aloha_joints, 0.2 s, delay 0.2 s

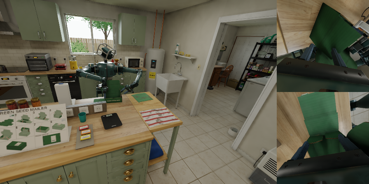R joints 97 21 -105 94 -84 77 163, 457 -55 80, 0 -1 -100, -100 4 0, 99. L joints 93 54 -110 86 -32 73 20, 440 186 106, -30 -72 -62, 23 -69 69, 60. Torso joints 456. Base. Camera 1848 -84 770, -86 30 -42, 30 95 6
[1.622, 0.939, -1.923, 1.498, -0.567, 1.266, 0.345, 0.54, 1.698, 0.374, -1.840, 1.643, -1.469, 1.348, 2.854, 0.90, 0.456, 0.000, 0.000, 0.000]

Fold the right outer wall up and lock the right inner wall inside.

[1.609, 0.914, -1.919, 1.503, -0.567, 1.237, 0.357, 0.54, 1.678, 0.367, -1.854, 1.636, -1.478, 1.334, 2.853, 0.90, 0.455, 0.000, 0.000, 0.000]
